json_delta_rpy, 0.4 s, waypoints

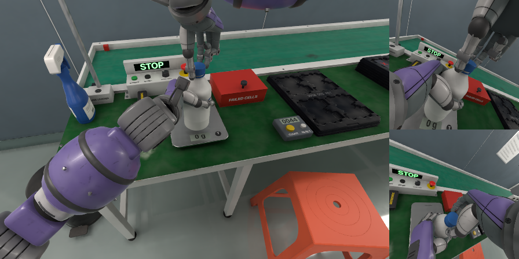R 574 -107 224, 0 -1 -100, 79 -62 0, 43, tips 15 18 125, 23 75 126, 6 76 125, -10 40 66. L 582 -122 137, 29 -83 -47, -95 -32 -2, 50, tips 16 -13 124, 22 -75 125, 5 -80 125, -13 -83 121. Camera 198 -17 429, 67 -15 -73, -21 -98 0

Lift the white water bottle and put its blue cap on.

{"right": {"position": {"x": 1.9, "y": 0.2, "z": -0.3}, "rotation": {"roll": 0.1, "pitch": 0.0, "yaw": 40.5}, "grip": 0.44, "thumb": {"thumb_x": 0.1, "thumb_y": -0.1, "thumb_z": 0.0}, "index": {"index_x": 0.9, "index_y": 0.0, "index_z": 0.0}, "middle": {"middle_x": 0.0, "middle_y": -0.3, "middle_z": 0.0}, "ring": {"ring_x": 0.0, "ring_y": 0.0, "ring_z": 0.1}}, "left": {"position": {"x": -4.5, "y": -1.2, "z": 0.6}, "rotation": {"roll": 0.4, "pitch": 0.0, "yaw": -15.2}, "grip": 0.37, "thumb": {"thumb_x": 3.1, "thumb_y": -39.1, "thumb_z": -10.1}, "index": {"index_x": -0.5, "index_y": 22.6, "index_z": -5.1}, "middle": {"middle_x": -0.6, "middle_y": 13.1, "middle_z": -2.8}, "ring": {"ring_x": 1.0, "ring_y": 6.9, "ring_z": -0.3}}}
